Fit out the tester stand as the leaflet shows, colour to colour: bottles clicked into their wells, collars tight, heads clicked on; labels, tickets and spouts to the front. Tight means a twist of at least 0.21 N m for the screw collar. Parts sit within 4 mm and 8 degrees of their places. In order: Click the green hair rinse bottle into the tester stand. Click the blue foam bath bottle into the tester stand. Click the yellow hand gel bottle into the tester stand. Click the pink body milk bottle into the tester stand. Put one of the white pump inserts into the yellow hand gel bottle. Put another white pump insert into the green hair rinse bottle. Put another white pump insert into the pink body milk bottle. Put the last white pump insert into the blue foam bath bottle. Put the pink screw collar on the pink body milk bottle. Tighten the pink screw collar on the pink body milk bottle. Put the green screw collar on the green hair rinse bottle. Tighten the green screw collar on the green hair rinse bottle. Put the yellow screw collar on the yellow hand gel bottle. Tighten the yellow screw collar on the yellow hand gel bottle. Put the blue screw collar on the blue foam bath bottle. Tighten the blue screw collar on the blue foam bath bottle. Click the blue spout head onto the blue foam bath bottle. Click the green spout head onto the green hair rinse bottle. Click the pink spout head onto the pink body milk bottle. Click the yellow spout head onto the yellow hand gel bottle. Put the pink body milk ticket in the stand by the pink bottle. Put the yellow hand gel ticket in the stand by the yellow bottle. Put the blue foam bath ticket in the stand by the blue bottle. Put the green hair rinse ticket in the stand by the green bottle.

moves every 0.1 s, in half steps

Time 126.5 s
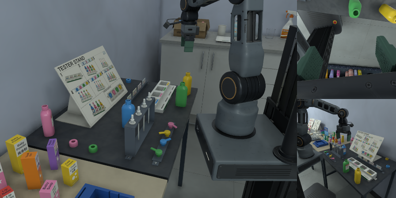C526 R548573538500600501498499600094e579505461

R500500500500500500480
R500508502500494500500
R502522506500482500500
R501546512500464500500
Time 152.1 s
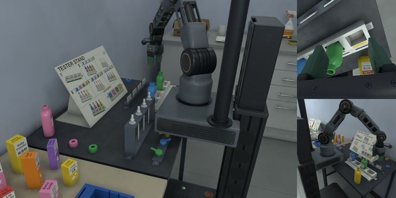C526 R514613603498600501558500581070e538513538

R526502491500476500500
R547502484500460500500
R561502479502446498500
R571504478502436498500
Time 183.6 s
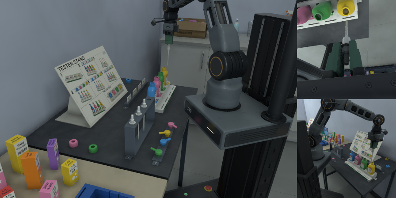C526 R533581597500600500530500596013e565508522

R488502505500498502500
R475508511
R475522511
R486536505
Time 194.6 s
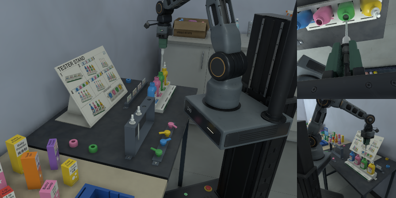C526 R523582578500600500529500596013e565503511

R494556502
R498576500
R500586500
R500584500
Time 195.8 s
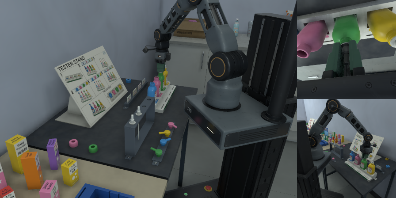C526 R522616579499600500529500596013e557512524

hold
R500500500500500500517
hold
hold
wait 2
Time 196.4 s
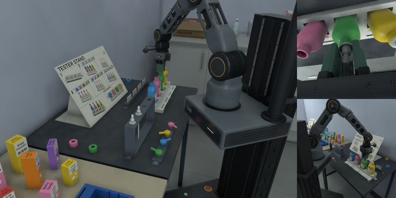C526 R522616579499600500529500596027e557512524

hold
R500496500
R500480500
R500462500
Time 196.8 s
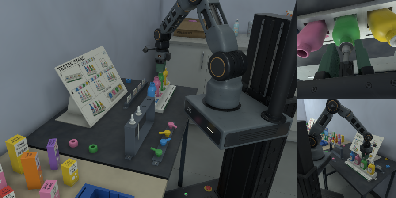C526 R522615579499600500529500596030e557511523

R500452496
R497454490
R494472470
R489488447
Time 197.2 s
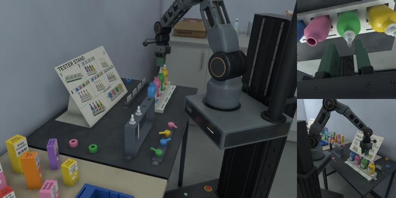C526 R521606577499600500529500596030e560508518

R482498421
R477500401
R476502389
R476502385
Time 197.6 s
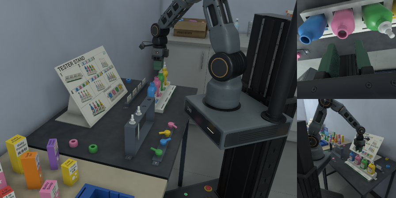C526 R517606557499600501529500596030e561503507

R476502385
R474502387
R474502387
R474502385
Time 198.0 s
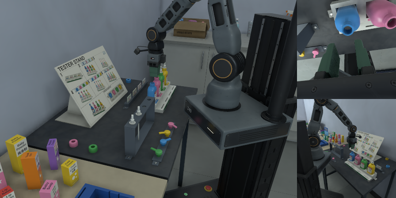C526 R511607533499600501529500596030e563500497

R474502385
R474502385
R474502387
R474502385
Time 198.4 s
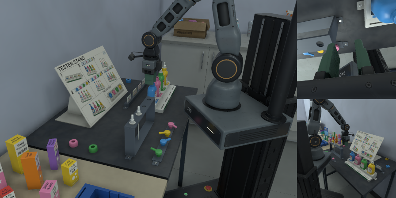C526 R506607509499600501529500596030e564498489

R474502385
R474502385
R474502385
R474502387
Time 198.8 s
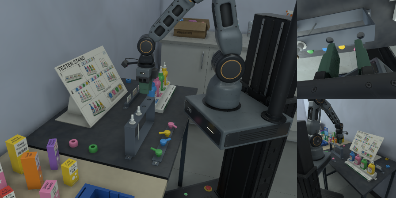C526 R501607485499600501529500596030e562499484

R473502391
R475502399
R480504421
R487504445
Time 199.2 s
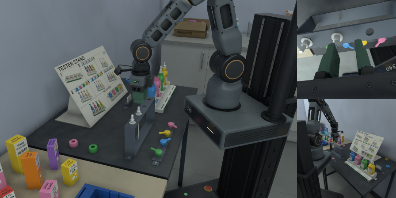C526 R496608465499600500529500596030e557500478

R493502474
R497500490
hold
hold
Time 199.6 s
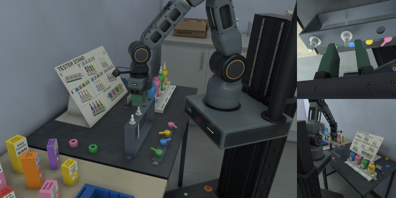C526 R495608461499600500529501596030e556501477

R500522500
R500542500
R500552500500500498500
R500546500
